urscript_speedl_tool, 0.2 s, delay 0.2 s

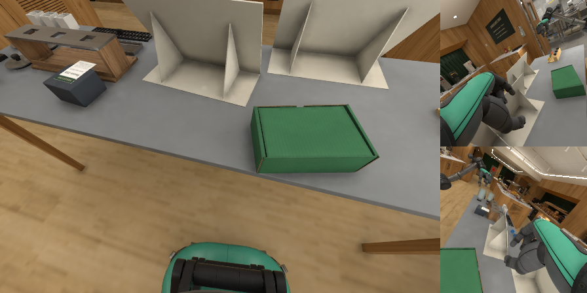R 343 32 272, -48 87 13, -72 -47 52, 10, tips 15 29 125, 15 65 126, 6 43 74, -9 40 66, -21 39 60. L -259 35 335, 48 87 3, -81 46 -37, 31, tips 15 -15 124, 15 -78 125, 6 -44 74, -10 -40 66, -22 -39 60. Base. Head 6 42. Camera 400, -2 84 54, 100 3 0

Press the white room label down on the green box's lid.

speedl(in_tool([0.000, 0.000, 0.000, 0.00, 0.00, 0.00]), a=5) # right
rq_move(228) # right
set_thumb([0.000, 0.000, 0.000]) # right
set_index([0.000, 0.000, 0.000]) # right
set_middle([0.000, 0.000, 0.000]) # right
set_ring([0.000, 0.000, 0.000]) # right
set_little([0.000, 0.000, 0.000]) # right
speedl(in_tool([0.000, 0.000, 0.000, 0.00, 0.00, 0.00]), a=5) # left
rq_move(174) # left
set_thumb([0.000, 0.000, 0.000]) # left
set_index([0.000, 0.000, 0.000]) # left
set_middle([0.000, 0.000, 0.000]) # left
set_ring([0.000, 0.000, 0.000]) # left
set_little([0.000, 0.000, 0.000]) # left
set_base([0.092, 0.300, 0.00])
set_head([0.00, 0.00])
